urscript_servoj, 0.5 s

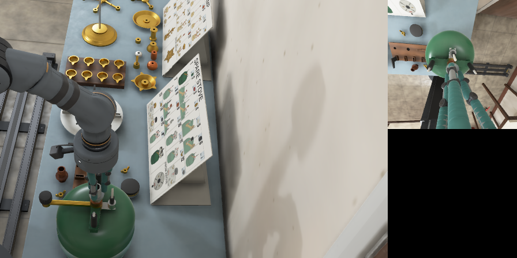R joints 41 -48 20 113 -14 54 -55, 505 -57 276, 1 1 -100, 75 -67 0, 22. Torso joints 830. Camera 568 -783 1391, 13 64 -76, 99 -3 15
servoj([0.7078, -0.8402, 0.3557, 1.9660, -0.2448, 0.9490, -0.9660])
rq_move(211)
set_torso([0.830])

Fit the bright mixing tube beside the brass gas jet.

servoj([0.7081, -0.8406, 0.3575, 1.9674, -0.2437, 0.9454, -0.9650])
rq_move(135)
